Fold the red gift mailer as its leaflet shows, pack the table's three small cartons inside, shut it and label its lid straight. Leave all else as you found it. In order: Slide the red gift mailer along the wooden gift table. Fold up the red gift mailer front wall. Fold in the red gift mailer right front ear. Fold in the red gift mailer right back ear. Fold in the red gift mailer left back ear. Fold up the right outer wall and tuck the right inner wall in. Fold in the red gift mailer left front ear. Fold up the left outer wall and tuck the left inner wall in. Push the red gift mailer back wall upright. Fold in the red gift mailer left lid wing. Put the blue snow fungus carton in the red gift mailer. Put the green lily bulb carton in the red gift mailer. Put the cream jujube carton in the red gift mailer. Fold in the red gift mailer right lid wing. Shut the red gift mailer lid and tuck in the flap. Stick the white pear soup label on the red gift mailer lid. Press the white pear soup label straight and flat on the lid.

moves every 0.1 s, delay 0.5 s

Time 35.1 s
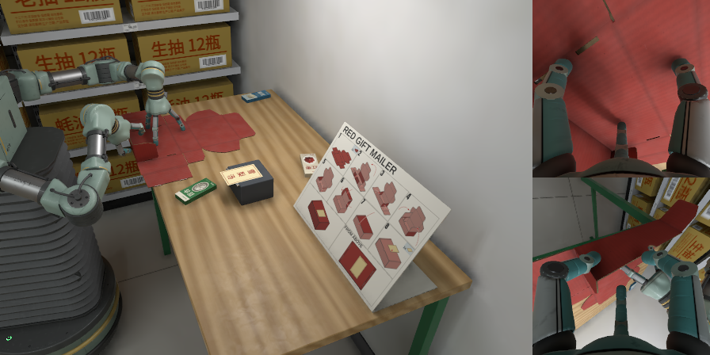C536 R383687568507570571505429570066t500459646i536520647m465520647e380677464 L399705613500600500591500541142t500582647i569460648m429460648e342659652

R567510500500493494500 L497512497
R566511503500493494500 L499510500501500499500
R565513508500493494500 L498509500503500494500i503498499
R563516513499492494500 L497507500505500487500m498500500e494503506
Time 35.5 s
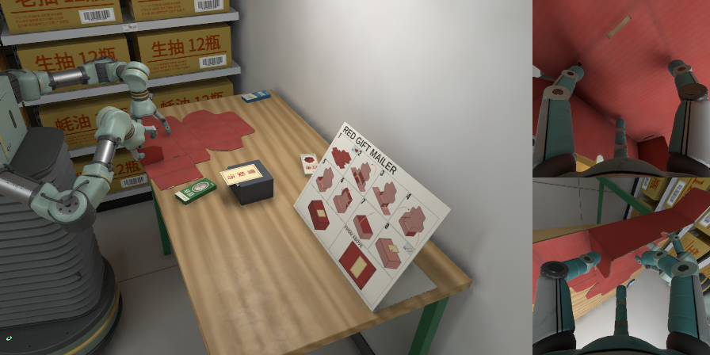C536 R399686559503570571493429570066t500459646i536520647m465520647e379674456 L387703603501600500591499541133t500579648i557463651m435461649e341660654

R554519520499492493500 L495506499508500481500i503499499e493497508
R542520524499491493500 L495505499509500479500i502499499m498501500e493495508
R525516520 L495506500507500484500t500501500e494496507
R512510512500496497500 L497508500m498502500
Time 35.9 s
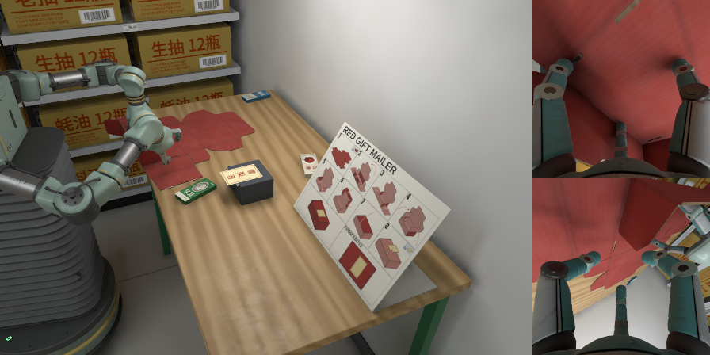C536 R420689558501570571483430569066t500459646i536520647m465520647e382671462 L385705600500600501591499541142t500582647i570460647m430459647e341662653

hold
R500501501500500499500t500499500
Lt500499500i502499499m497502499
hold
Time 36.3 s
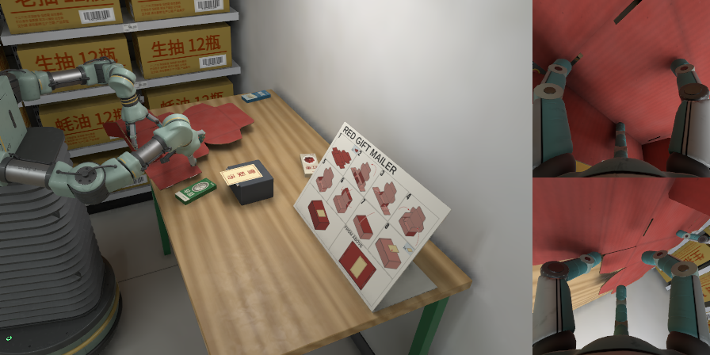C536 R438694564499570571472431567065t500460646i536520647m465520647e385667479 L385704600516598507590483540142t500582647i571459647m430458647e340660655

hold
L500508504501502499500
L499508507502505499500
L498508512503508499500t500498501i502499500
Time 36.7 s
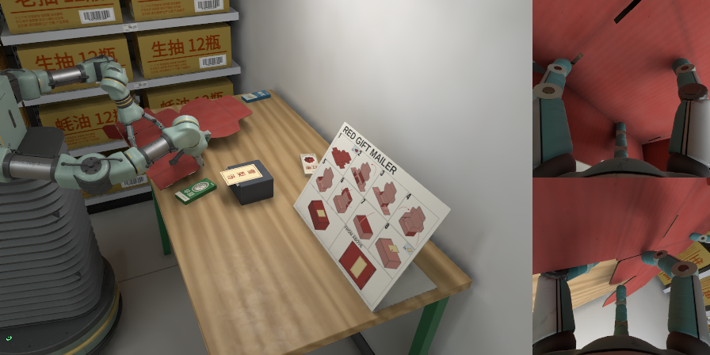C536 R441697567498570571468432566066t500459646i536520647m465520647e385666485 L384704600523597509588475540142t500583647i571459646m430459647e339658656

L497508516503511500500m498501500
L497507517502511500500i504502500m500500501
R499499501 L498507516501510499500i504503500m503500502
L499507513501507499500m505500503
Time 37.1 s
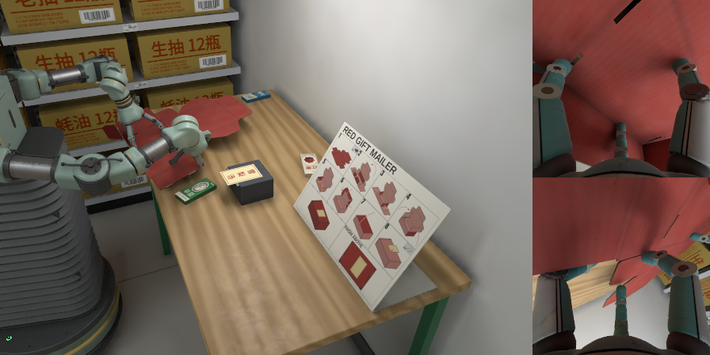C536 R441697567498571571468432566066t500459646i536520647m465520647e385666485 L384704600523597510589475539142t500583646i571459646m429459646e339658656

Li505506500m506500503
Li506507500m508500503
Lt500501499i507508500m509501503
Lt500502499i507509499m510500503
